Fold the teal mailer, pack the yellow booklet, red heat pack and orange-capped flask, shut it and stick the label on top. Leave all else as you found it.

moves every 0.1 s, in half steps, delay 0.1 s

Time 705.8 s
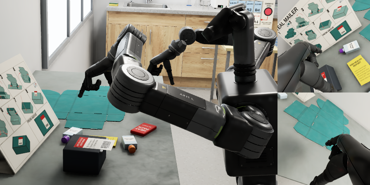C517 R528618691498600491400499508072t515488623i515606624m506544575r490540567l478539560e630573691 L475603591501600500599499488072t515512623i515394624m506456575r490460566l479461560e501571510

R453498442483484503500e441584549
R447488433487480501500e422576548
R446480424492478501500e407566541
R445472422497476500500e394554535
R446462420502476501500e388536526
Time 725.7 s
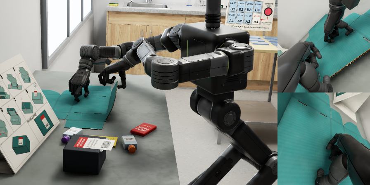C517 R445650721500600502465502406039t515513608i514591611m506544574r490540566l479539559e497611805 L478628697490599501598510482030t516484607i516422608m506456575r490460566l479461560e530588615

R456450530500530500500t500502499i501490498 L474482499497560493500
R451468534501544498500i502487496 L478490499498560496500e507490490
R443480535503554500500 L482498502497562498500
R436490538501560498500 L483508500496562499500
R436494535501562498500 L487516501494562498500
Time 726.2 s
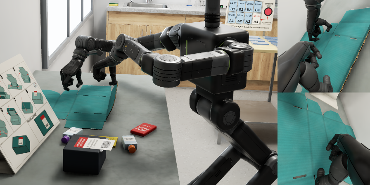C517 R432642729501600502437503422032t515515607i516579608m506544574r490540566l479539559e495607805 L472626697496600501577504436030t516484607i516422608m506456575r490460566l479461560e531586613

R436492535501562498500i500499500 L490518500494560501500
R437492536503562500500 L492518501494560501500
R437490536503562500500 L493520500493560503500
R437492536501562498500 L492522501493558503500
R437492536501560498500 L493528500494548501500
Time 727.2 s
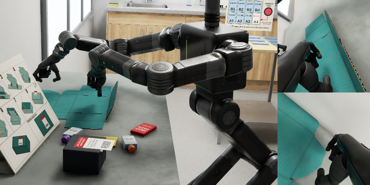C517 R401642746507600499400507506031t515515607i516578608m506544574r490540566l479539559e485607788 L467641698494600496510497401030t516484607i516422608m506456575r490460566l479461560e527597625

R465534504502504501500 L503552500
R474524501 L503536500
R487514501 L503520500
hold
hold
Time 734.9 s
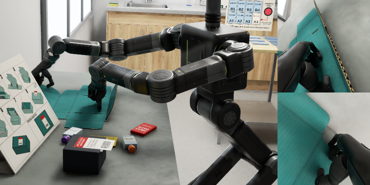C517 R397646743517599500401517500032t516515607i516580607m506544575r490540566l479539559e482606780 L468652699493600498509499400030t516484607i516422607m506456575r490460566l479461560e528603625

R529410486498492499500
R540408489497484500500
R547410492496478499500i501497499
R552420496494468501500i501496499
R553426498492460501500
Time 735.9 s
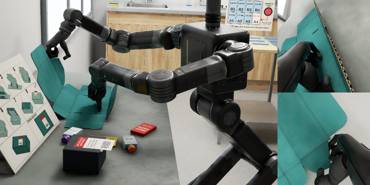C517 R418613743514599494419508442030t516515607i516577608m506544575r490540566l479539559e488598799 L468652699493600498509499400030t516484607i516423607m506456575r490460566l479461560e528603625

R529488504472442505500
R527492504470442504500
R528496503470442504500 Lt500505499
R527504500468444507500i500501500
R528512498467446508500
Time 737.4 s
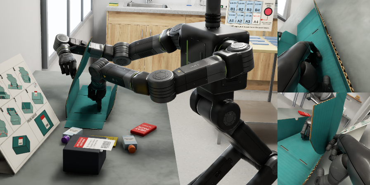C517 R437635738527592470521464409031t516515607i516579607m506544575r490540566l479539559e488613789 L468652698493600498509499400031t516485607i516421607m506456575r490460566l479461560e528603625

R553536498526508511500
R552540500524504507500i499499503 Li498487505
R534536500519502504500i499499505
R516530499513502502500 L500532497t502503499
R498510499504502498500 Li498488505
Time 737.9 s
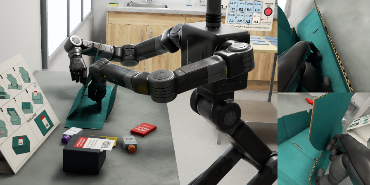C517 R447641738519597484520480404031t516516607i516578607m506544575r490540566l479539559e496617800 L468652698493600498509499400033t515486607i516421607m506456575r490460566l479461560e528603625

R486506500497506493500i499501503 Lt501502498
R463498501489514485500 L501532496
R443492501482522477500 Lt501501498i498489505
R436496501481528472500
R442504503485530470500i500500499
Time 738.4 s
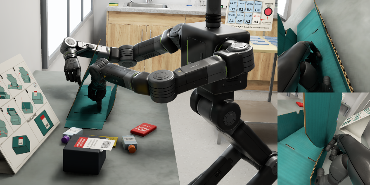C517 R439640738529591471504469405031t516515607i515579610m506544575r490540566l479539559e493617794 L468652698493600499509499400032t516486607i516420607m506456575r490460566l479461560e528603625

R458510504491526474500 Lt501501498i498490505
R468510507497522483500i500500498
R472510515505526493500 Li498491505
R471512524513534499500i500500499
R472514536521546508500 Li498492505
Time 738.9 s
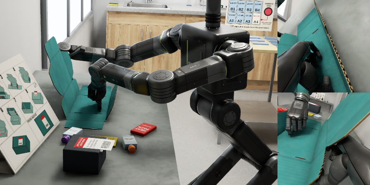C517 R432642740535586463482467407031t516515607i516579608m506544575r490540566l479539559e491616791 L468652698493600499509499400032t516485607i516420607m506456575r490460566l479461560e528603625

R470514545526552511500
R480512549531554512500
R485508548533554509500e549476576 Li498493506
R495504548537552507500e545462574
R501504547538548505500
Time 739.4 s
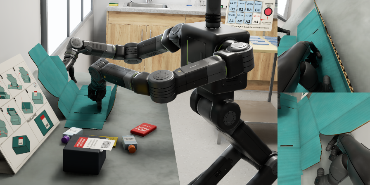C517 R426646753512597477441489420031t516515607i516579608m506544575r490540566l479539559e503613811 L468652699493600499509500400031t516485607i516422607m506456575r490460566l479461560e528603625

R505502538532540503500
R503500527523530502500
R500500514513518499500
hold
hold
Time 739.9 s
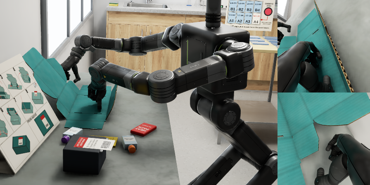C517 R426646760508599492425501434031t516515607i516579608m506544575r490540566l479539559e507608817 L468652699493600499509500400031t516485607i516422607m506456575r490460566l479461560e528603625

Lt500501499
hold
R508498499497504498500t499494507i499505508
R523498502491512496500t499491514i499511517
R544498497487518494500t499488515i500511515
R561502487487518494500t500494509
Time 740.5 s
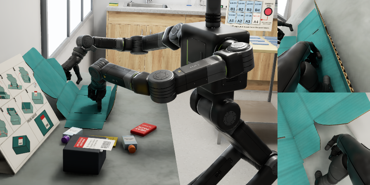C517 R431646760509599487421499439047t515506621i515590624m506544575r490540566l479539559e511605821 L468652699493600499509500400031t516485607i516422607m506456575r490460566l479461560e528603625

R574494479491512496500
R586480480t500499501
R585466470
R579460451
R558466426
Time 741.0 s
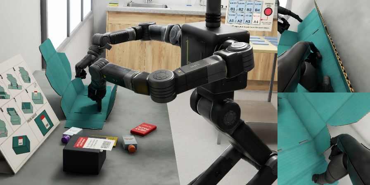C517 R449642755510598483418498443050t515502624i515591625m506544575r490540566l479539559e519590830 L468652699493600499509500400030t516485607i516422607m506456575r490460566l479461560e528603625

R535480407
R506502401 Lt500501499
R483522410 L502534494
R472532429i501501500 Li497491506
R470530452
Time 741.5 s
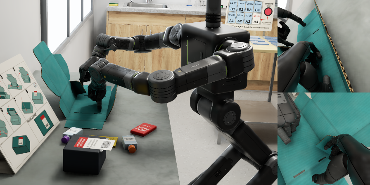C517 R453641733510598482418498443050t515502624i515591625m506544575r490540566l479539559e510610819 L468652699493600499509500400030t516484607i516422607m506456575r490460566l479461560e528603625

R481518479i500502500
R497502498
R517488522
R533474550 Li497490505
R537476576500496500500
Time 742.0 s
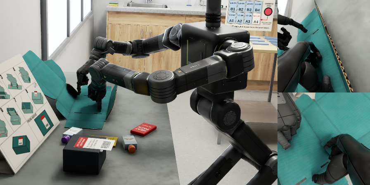C517 R454641734510598482418498443051t515502624i515592625m506544575r490540566l479539559e512608821 L468652699493600499509500400030t516484607i516422607m506456575r490460566l479461560e528603625

R532488589500488500500 Lt499502499
R529502594506476499500e550304550
R530508595512462501500i500499500e538306519
R538508591517454500500e535356503
R551504583524450497500 Lt500502499
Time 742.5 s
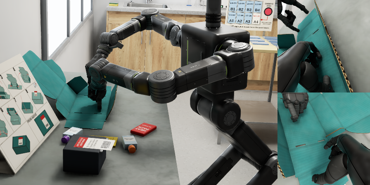C517 R462641755512599490430501428051t515502624i515592625m506544575r490540566l479539559e522574832 L468652699493600499509500400030t516484607i516422607m506456575r490460566l479461560e528604625

R565500571526448494500
R575500561527448493500
R585502546522456493500
R599502526513466492500
R597504498506478492500
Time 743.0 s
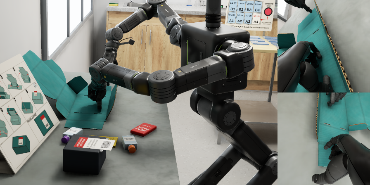C517 R482641772514598515465519408051t515502624i515592625m506544575r490540566l479539559e533553831 L468652699493600499509500400030t516484607i516422607m506456575r490460566l479461560e528604625

R579508461502486494500
R537510438
R486508434500496497500e446536496
R441500448497500498500e443564504 Li498490505
R414486466489502502500
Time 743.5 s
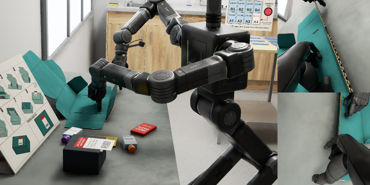C517 R490643762516597517472521406050t515502624i515592625m506543574r490540566l479539559e531553830 L468652699492600499509500400030t516484607i516422607m506456575r490460566l479461560e528604625

R408478467478502507500 Lt500502500
R418480449467504511500
R442492422465504512500
R472506404474502509500
R500518404488502503500i500502500
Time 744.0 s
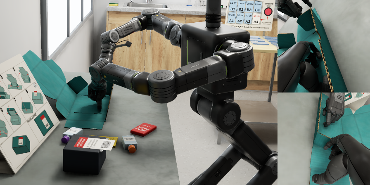C517 R472640746509599494469497405050t515502624i515590626m506544575r490540566l479539559e521581831 L468652699492600499509500400031t516485607i516422607m506456575r490460566l479461560e528603625

R521524419496502502500
R529524442i500503500
R527520465
R511508488
R486494510i500501499
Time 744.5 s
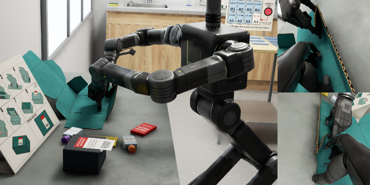C517 R477644734508599492468495405051t515502624i515593626m506544575r490540566l479539559e517597828 L468652699492600499509500400031t516485607i516422607m506456575r490460566l479461560e528603625

R466486534i500500499
R457484560
R459488581502496501500i500499500
R461496595504490508500
R464500595506486512500
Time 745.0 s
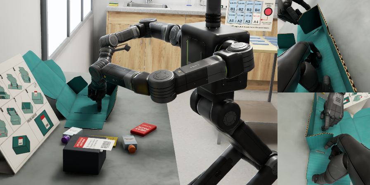C517 R469642749507600493471495404051t515502624i515592625m506544575r490540566l479539559e521579831 L468652699492600499509499400031t516485607i516422607m506456575r490460566l479461560e528603625

R470502580506486512500
R477502553504488508500
hold
R495502507
hold
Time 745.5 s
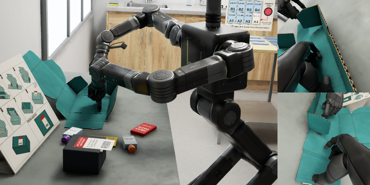C517 R465642761501600496479496402051t515502624i515592625m506544575r490540566l479539559e523570832 L468652699493600499509500400031t516485607i516422607m506456575r490460566l479461560e528603625

hold
R494502501t500501500i500496498
R491506506500498500500t500505496i500490489
R487510515499498502500t500510489i501488483
R483514520499498502500t501511485i501495491 Li498489506
R480514525499498502500t500509497i500495501m500500498r500500499l500500499
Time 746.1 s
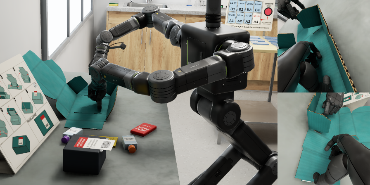C517 R464643763501600496480496402039t515509620i515580614m506544575r490540566l479539559e523570832 L468652699492600499509500400031t516485607i516422607m506456575r490460566l479461560e528603625

R480516525499498502500t499499497i500499497m500500499r499500500l499500500 Li498489505
R480516525498498503500t500501497i500499499l500500501
R481514523t500510494i501492498m500500499r500501498l500500499
R484512518499498502500t500500497i500501498m500500501r501500500l501500500
R488508513t500500501i500499499m500500501
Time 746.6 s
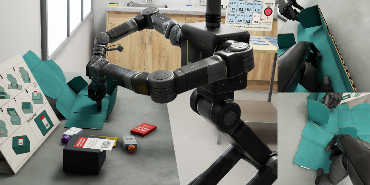C517 R459647769499600494481494402027t516518610i516576611m506544573r490540565l478539559e523573832 L468652699492600499509500400031t516485607i516422607m506456575r490460566l479461560e528603625

R491504506500498500500t501496498i500504498r500500501
Rt500498498i500503499
hold
Rt500499499
hold
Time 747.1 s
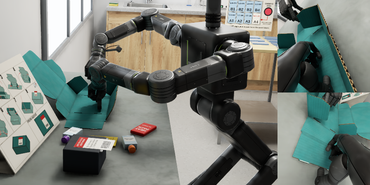C517 R458648771498600494482493402031t516516607i516579608m506544574r490540566l479539559e523574832 L468652699492600499509500400031t516485607i516422607m506456575r490460566l479461560e528603625

R498504499
R500510497 Li498488505
R499516494498500499500
R499520492
R497518488
R497512483
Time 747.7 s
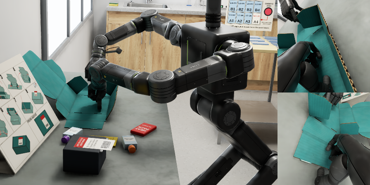C517 R458651771499600493482493402031t516516607i516579608m506544574r490540566l479539559e522577832 L468652699492600499509500400030t516484607i516422607m506456575r490460566l479461560e528603625

R498504482
R499500484
hold
hold
R497500493
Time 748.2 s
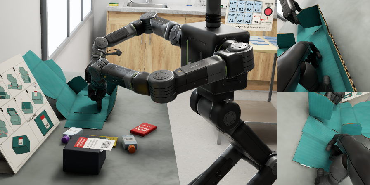C517 R458652768499600493482493402032t516515607i516579608m506544574r490540566l479539559e522579832 L468652699492600499509500400030t516485607i516422607m506456575r490460566l479461560e528603625

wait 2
R497500490
R497496488
R498486486t500502499
R498474486
R499462484t500504498
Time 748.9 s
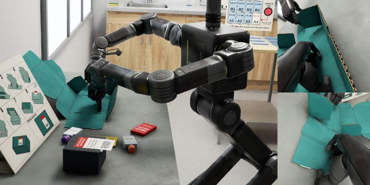C517 R458651768499600493482493402033t516513608i516579608m506544574r490540566l479539559e521579832 L468652699492600499509499400031t516485607i516422607m506456575r490460566l479461560e528603625

R498458479
R498458472t500505498
R497460466 Lt501502500
R499462460t499506497
R498468462
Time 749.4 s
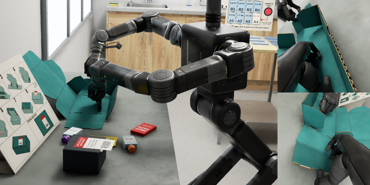C517 R458641765498600494482493402033t516513608i516579608m506544574r490540566l479539559e522577832 L468652699492600499509499400031t516485607i516422607m506456575r490460566l479461560e528603625

R498474482t499506497
R496484512
R497510549t500500499
R498534568t500496502
R500534552
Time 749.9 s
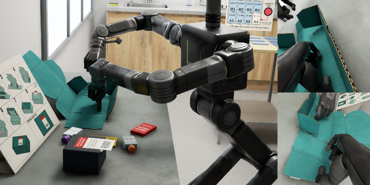C517 R458636765499600493483493402026t515520605i516579608m506544574r490540566l479539559e523574832 L468652698493600499509500400030t516484607i516421607m506456575r490460566l479461560e528603625

R498516520t500497501
Li498489505
hold
hold
R498502499 Lt500503500
R498504499
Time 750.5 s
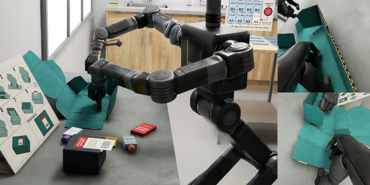C517 R458640771499600493482493402031t516516607i516579608m506544574r490540566l479539559e524571832 L468652699492600499509499400030t516484607i516421607m506456575r490460566l479461560e528603625

R497514500497500500500 Li498490505
R497526500494500501500
R498542499492500501500
R498552496492500501500
R497542483
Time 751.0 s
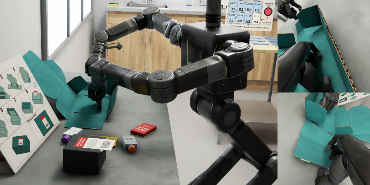C517 R458647772498599489482488402031t516516607i516579608m506544574r490540566l479539559e523574832 L468652699492600499509499400030t516484607i516422607m506456575r490460566l479461560e528603625

R498520472494500501500 Lt501503500
R499482467486500502500
R498452469478500504500
R498430469474502506500
R497424463475500504500
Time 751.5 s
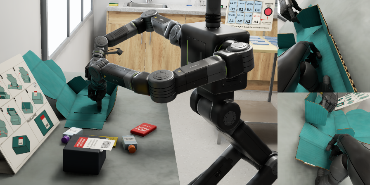C517 R458646766496598479483479404031t516516607i516579608m506544574r490540566l479539559e523575832 L468652699492600499509499400031t516485607i516422607m506456575r490460566l479461560e528603625

R497424456487500501500 Lt500503500
R497428446498500499500
R496436436512500497500t501500500
R499444428521498495500
R497458429526498494500
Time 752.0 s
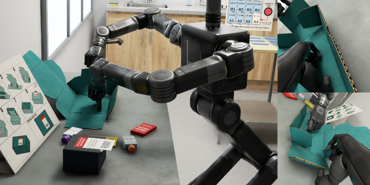C517 R458627753496596474483473405031t516515607i516579608m506544574r490540566l479539559e522578832 L468652699492600499509499400031t516485607i516422607m506456575r490460566l479461560e528603625

R494468429529502494500 Lt500504500
R491476423528504495500
R492482411524502497500
R494492412516500499500t499500500
R497500424508500499500
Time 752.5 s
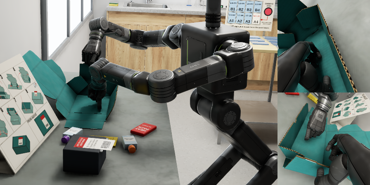C517 R458621736499600494482494402031t517515607i516579608m506544574r490540566l479539559e503604815 L468652699492600498509499400031t516485607i516422607m506456575r490460566l479461560e528603625

R498502464 Li498489505
R498500520
R498498568
R499498590494500501500e565448574 L502532494i498488505
R500498596489500502500e581424582 Lt500505500
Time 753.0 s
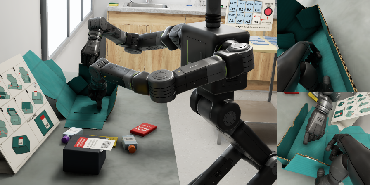C517 R458621735499600497482497402031t516515607i516579608m506544574r490540566l479539559e503603816 L468652699493600498509499400031t516485607i516422607m506456575r490460566l479461560e528603625

R501496599483500503500e592390581
R501486594480498503500e592342563
R500466593479498502500e584334540
R495454590480502503500e568378519
R495452573482502504500 Lt501505500
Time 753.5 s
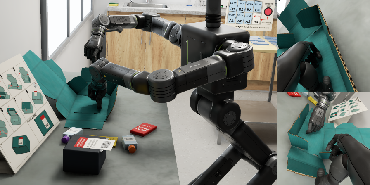C517 R458616760497598482483482403031t516515607i516579608m506544574r490540566l479539559e527568833 L468652699493600498509499400031t515485608i516422607m506456575r490460566l479461560e528603625

R498472548489500502500
R498488520494500498500
Lt501506500
R498500496
hold
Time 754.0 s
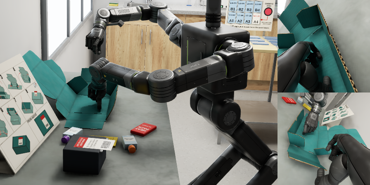C517 R458611769496597474482474405031t516515607i516579608m506544574r490540566l479539559e531565834 L468652699493600498509499400031t516486608i516422607m506456575r490460566l479461560e528603625

Lt501506499
Li498487505
R496502495 Lt501507499
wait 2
Lt501507499
hold
Lt502507499i498486505
hold
R495500494 L501532491 B500500499
R494500491500498500500 L502532487497498498500i498486504 B500500497
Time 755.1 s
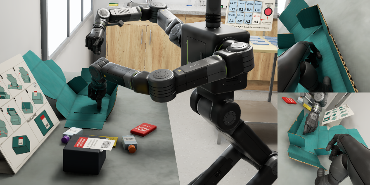C517 R458611768496597475482474405031t516515607i516579608m506544574r490540566l479539559e531565834 L468652699492600498509498400032t516487608i516422607m506456575r490460566l479461560e528603625

R492500487 L502534484 B500500495
R490500483500498500500 L502534480497496498500 B500500493
R488500479500496500500 L502532477497496498500i498486504 B500500491
R486500475500494500500 L503532472497494498500 B499500489
R484500471500494500500 L502534470497494498500i498486504 B499500487
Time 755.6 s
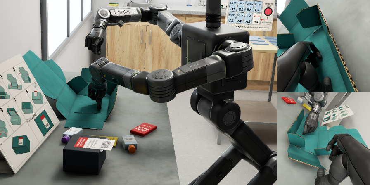C517 R458611768495597474483474405031t516515607i516579608m506544574r490540566l479539559e530570835 L468652699492600498509498400033t516487608i516422607m506456575r490460566l479461560e527603624

R483500468500494500500 L504534466497492498500t502506499 B499500485
R483500466500492500500 L504534463498492496500 B500500484
R480500463500492500500 L503534461498492496500 B500500482
R477500459500492500500 L504534456497492498500t503506499i498486504 B499500481
R477500457501492498500 L505534455497490498500 B499500479
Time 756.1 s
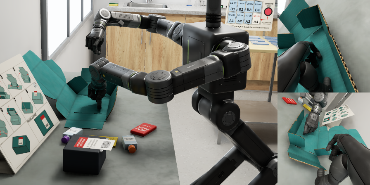C517 R458611769495597474483474405031t516515607i516579608m506544574r490540566l479539559e529587835 L467652699493600498509498400035t516488608i516421607m506456575r490460566l479461560e525603622

R476500454503492500500 L506534453497490498500 B499500478
R476500451502490501500 L505534452498490496500e518506468 B499500477
R476500451500490500500 L506534450498490496500i498488504 B499500477
R476500451500490500500 L506534450497490498500 B500500477
R473500449500490500500 L507534449497488498500t502505499 B499500476
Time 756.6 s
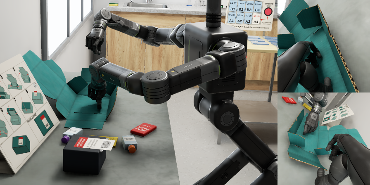C517 R458611769495597475482474405031t516515607i516579608m506544574r490540566l479539559e527598832 L467652699493600498509499400036t516489608i516420608m506456575r490460566l479461560e522603620

R474500447500488500500 L506534447497488498500i498489504 B499501475
R476500448500488500500 L506534447498488496500 B499501475
R476500448500490500500 L507534449498490496500 B499500476
R474500450500490500500 L507534449497490498500i499490504 B499500477
R476500454500490500500 L506534450495490497500 B499500477
